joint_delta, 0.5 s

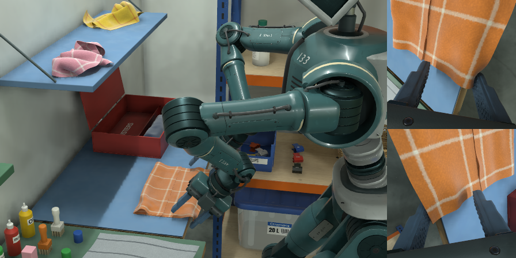R joints 87 26 -136 126 -163 76 38, 390 -123 10, 64 1 -77, 77 1 64, 54. L joints 91 22 -142 127 -163 76 46, 387 130 9, 66 0 -75, -75 0 -66, 54. Torso joints 383. Base. Camera 150 1269 799, 17 -89 -42, -98 -19 0

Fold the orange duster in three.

R521508510530520514493492 L503532536535514525461492 B500500500
